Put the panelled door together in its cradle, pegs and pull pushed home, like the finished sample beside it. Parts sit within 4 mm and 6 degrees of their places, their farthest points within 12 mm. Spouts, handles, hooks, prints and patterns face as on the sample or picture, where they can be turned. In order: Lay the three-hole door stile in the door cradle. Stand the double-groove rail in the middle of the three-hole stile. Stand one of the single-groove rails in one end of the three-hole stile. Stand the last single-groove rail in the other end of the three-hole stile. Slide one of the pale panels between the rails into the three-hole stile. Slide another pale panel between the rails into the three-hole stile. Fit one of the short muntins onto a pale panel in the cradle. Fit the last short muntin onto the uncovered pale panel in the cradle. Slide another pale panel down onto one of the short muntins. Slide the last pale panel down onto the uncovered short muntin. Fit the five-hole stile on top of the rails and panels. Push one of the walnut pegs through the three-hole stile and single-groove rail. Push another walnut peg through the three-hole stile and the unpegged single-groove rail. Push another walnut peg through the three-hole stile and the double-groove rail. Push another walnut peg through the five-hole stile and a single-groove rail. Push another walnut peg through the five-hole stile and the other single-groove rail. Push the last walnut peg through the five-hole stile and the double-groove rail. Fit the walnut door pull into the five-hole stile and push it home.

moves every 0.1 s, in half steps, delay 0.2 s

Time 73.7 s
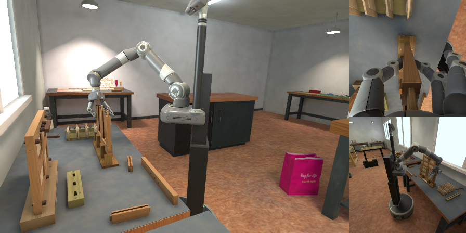C512 R362586614506600498587496548017t500479675i530595676m500519677r470598675e442467629

R506500494
R504500493504500502500
R503502495
R502502496
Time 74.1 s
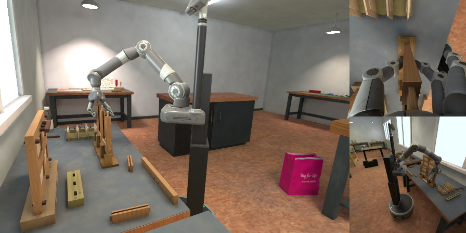C512 R362585614504600501587496548017t500479675i530595676m500519677r470598675e443466627

hold
hold
R501504498t500516494m500475490
Rt500508499i500499500m500489497r500499500
Rt500479508i500498501m500508504r500496501
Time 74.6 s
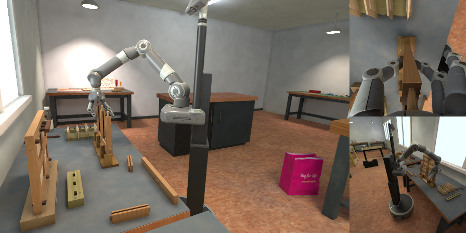C512 R363586613503600502588496548017t500480675i530595676m500519677r470598675e444465626

Rt500448507i500497501m500538507r500494502
Rt500434500i500497501m500558503r500494502
Rt500447495i500497501m500558497
Rt500467492m500533496
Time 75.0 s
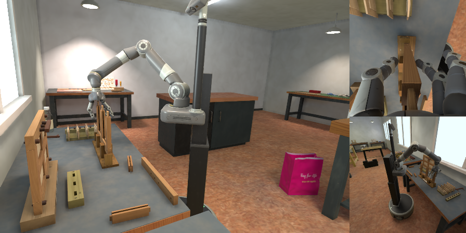C512 R363586613503600502587496548064t500452684i530593677m500540684r470594677e444465626

Rm500520495
Rt500493497
R499498502t500500498i500495500m500500498r500495500
R499478502t500510499i500488500m500490499r500487500
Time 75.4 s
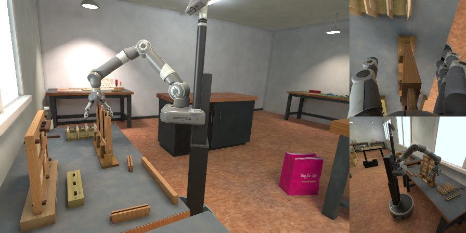C512 R363586613503600502587496548152t500410677i530591678m500587680r470591678e444465626

R500452500t500510499i500488500r500488500
R503426499t500510499i500489500m500490499r500488500e527474496
R502412501t500508500i500489500m500489500r500488500
R499408502t500507500i500489500m500489500r500488500
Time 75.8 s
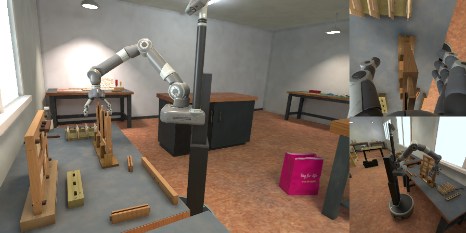C512 R363578613503600502587496548137t500419676i530578678m500579678r470578678e446463625

R500410500t500506500i500489500m500488500r500488500
R500420500t500506500i500489500m500489500r500488500
R499436502498498499500t500507499i500489500m500489500r500488500
R492462507500492500500t500508499i500489500m500488500r500488500
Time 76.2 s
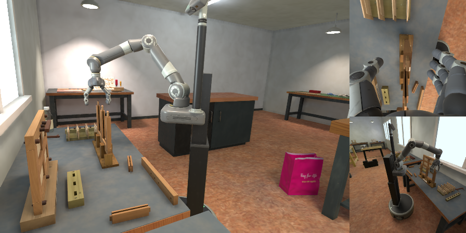C512 R363558613503600502588496548115t500427676i530565678m500565678r470564678e453457623

R488488514500484500500t500509499i500488500m500488500r500488500e493508512
R481508522500474500500t500510500i500488500m500488500r500488500
R477520531502468501500t500511500i500488500m500488500r500488500
R474524531502464501500t500511500i500488500m500488500r500488500
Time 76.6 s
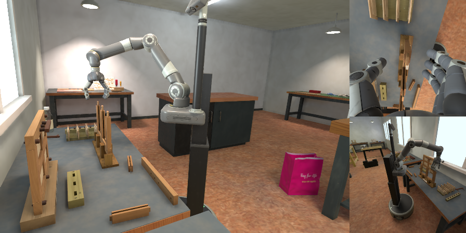C512 R361551615503600502583497556093t500435676i530552678m500551678r470550678e454455623

R475528530502464501500t500511500i500488500m500488500r500488500
R474528531504464502500t500510500i500488500m500488500r500488500
R476528532504464502500t500512500i500488500m500488500r500488500
R477528531502464501500t500512500i500488500m500489500r500495500
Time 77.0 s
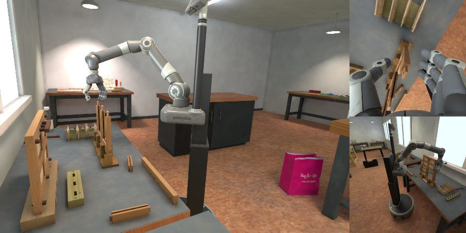C512 R355557622501600504564496577067t500447676i530538678m500538678r470536678e450460627

R478528529502464501500t500512500i500494500m500495500r500495500
R478526529501462503500t500512500i500495500m500496500r500496500e487522525
R479526527501462503500t500512500e488522526
R481526526504464502500t500512500r500498500e489522521
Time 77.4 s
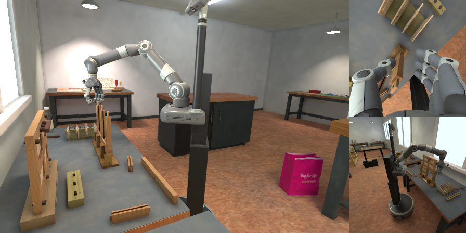C512 R350563629499600506540495592044t500460676i530526678m500527678r470527678e445465630

R481526526504464502500t500504499i500497499m500496499r500497499
R483524523501464503500t500503500i500500499m500499500r500499500
R485522524501464503500t500504499i500498499m500498499r500498499
R487524525502464501500t500510497i500496499m500496499r500496499
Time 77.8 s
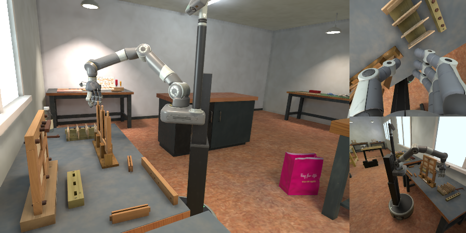C512 R346568634497600507515494599031t500470676i530524678m500525678r470524678e442471635

R486524522502464501500t500501500i500500501m500501500r500501500
R488524518502464501500t500504499i500498500m500498500r500498500
R490522519502462501500t500497502i500503501m500503501r500503501
R490522519501464503500t500498501
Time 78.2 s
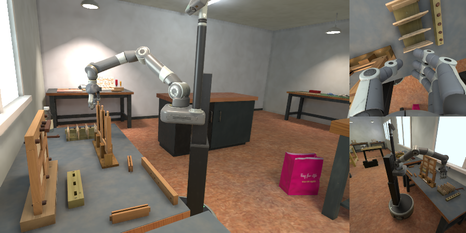C512 R342575640494600506483493598024t500475674i530522678m500522677r470522677e441475639

R490522518503464504500
R492522519504464502500
R493522517502464501500e499520522
R494522515502464501500e500520525
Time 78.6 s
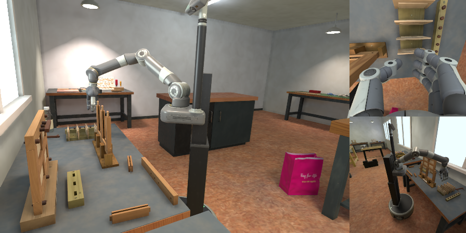C512 R340580644491599506455491589027t500474675i530524678m500524678r470524678e440479643

R496522516502464501500
R497520514502464501500
R496520511502462501500
R496520511501462503500
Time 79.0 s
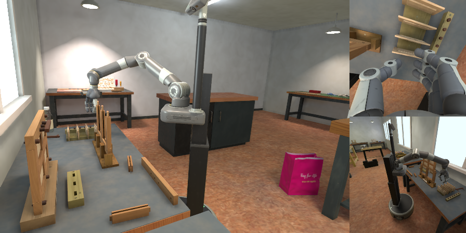C512 R338584647489599504432490573028t500473676i530524678m500524678r470524678e439483647

R498520512501464503500
R501520510502464501500
R501518507502464501500
R500518509502464501500
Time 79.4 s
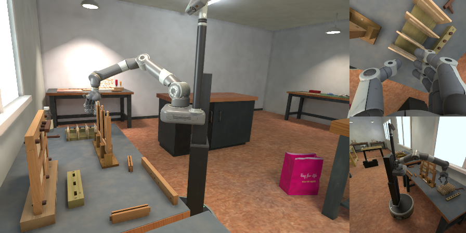C512 R338588650487599502416488553028t500473676i530524678m500524678r470524678e440486651

R503518511502464501500
R501518510502464501500e505520521
R501518507502464501500
R502520508502464501500
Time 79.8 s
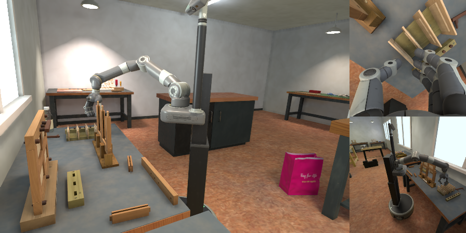C512 R338593652486599499404487523028t500473676i530524678m500524678r470524678e440490654

R502518508502464501500
R502518508502464501500
R502520508502464501500
R502520508502464501500
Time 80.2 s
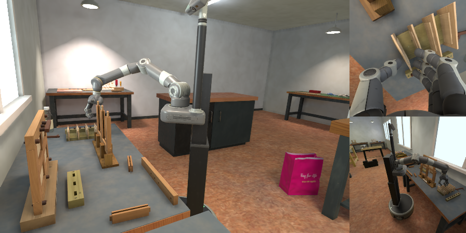C512 R338597653486599497401486495028t500473676i530524678m500524678r470524678e440494658

R502520508502464501500
R502522508502466501500
R502524505501468503500e500526516
R503528504500476500500
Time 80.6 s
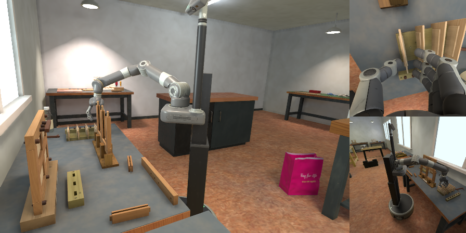C512 R339602655487599494407486467028t500473676i530524678m500524678r470524678e440498661

R502528505500486500500
R499516502
hold
R502498501502500501500
